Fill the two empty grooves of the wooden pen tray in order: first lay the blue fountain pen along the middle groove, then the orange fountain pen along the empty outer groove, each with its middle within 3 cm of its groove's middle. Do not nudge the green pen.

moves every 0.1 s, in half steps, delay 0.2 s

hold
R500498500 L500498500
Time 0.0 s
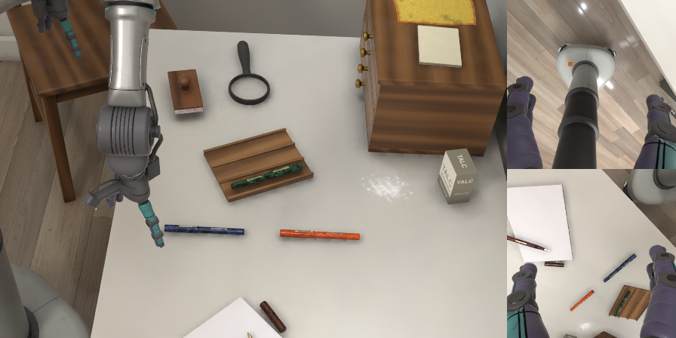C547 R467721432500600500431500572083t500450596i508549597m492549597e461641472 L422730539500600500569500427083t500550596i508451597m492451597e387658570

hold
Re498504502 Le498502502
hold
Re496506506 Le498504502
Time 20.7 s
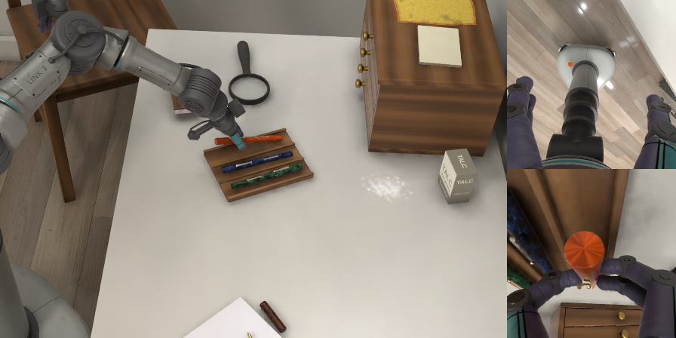C547 R502777525543588520458500591009t500488584i508509584m492508585e433714517 L422730539500600500569500427083t500550596i508451597m492451597e375689569

R500510500e508496495
R500504500e504498498
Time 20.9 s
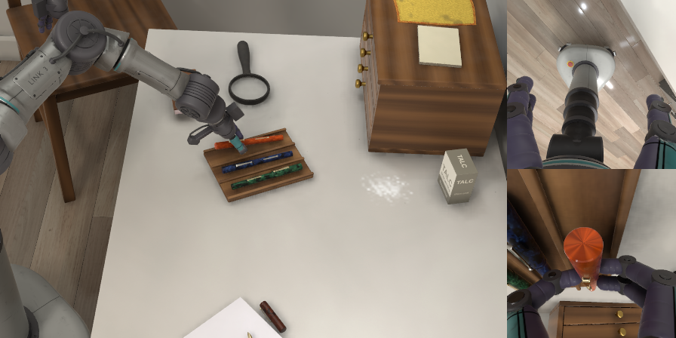C547 R502779525545587522457500590009t500488584i508509584m492508585e434714517 L422730539500600500569500428083t500550596i508451597m492451597e375689569

hold
hold
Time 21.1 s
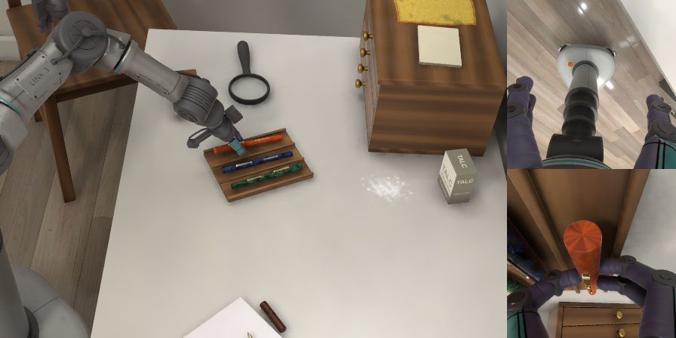C547 R502780525546586522457500590009t500488584i508509584m492508585e435714516 L422730539500600500569500427083t500550596i508451597m492451597e375689569

hold
Rt500502499i500499499m500498498
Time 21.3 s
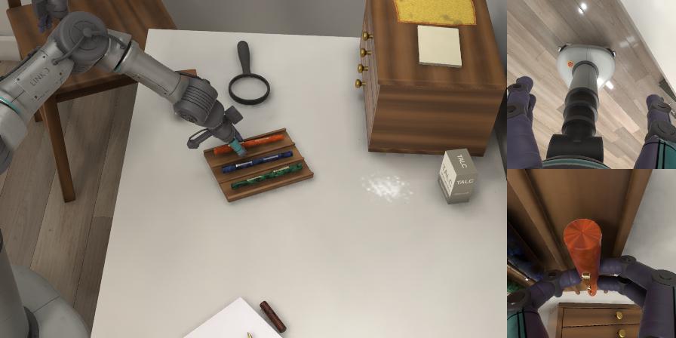C547 R502780525546586522457500590009t500488584i508509584m492508585e435714516 L422730539500600500569500427083t500550596i508451597m492451597e375689569

R502500500t500500499i500499500m500499500e504494496
Rt500499500i500501500m500501500
Rt500499500
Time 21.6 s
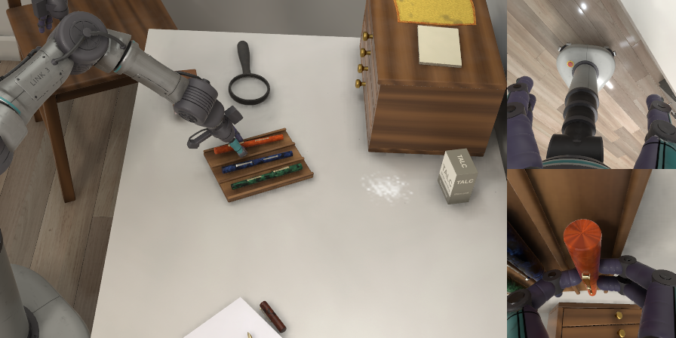C547 R502780525546586522457500590009t500488584i508509584m492508584e435714516 L422730539500600500569500427083t500550596i508451597m492451597e375689569

Rt500499500i500501500m500502500
Rt500498500i500502500m500502500
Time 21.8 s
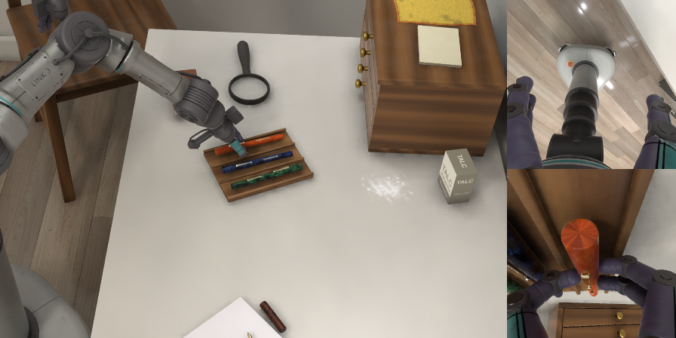C547 R502780525546586522457500590011t500487584i508510584m492509585e435713516 L422730539500600500569500427083t500550596i508451597m492451597e375689569

Rt500495500i500505500m500505500
Rt500497500m500506500
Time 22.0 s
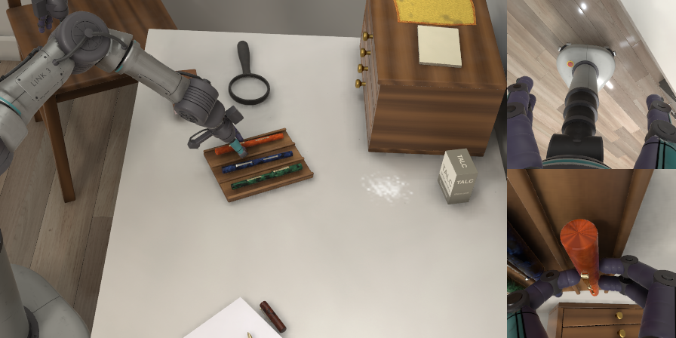C547 R502780525546586522457500590012t500487584i508510584m492510585e435713516 L422730539500600500569500427083t500550596i508451597m492451597e375689569

R500498500i500504500
R500494500e502488496
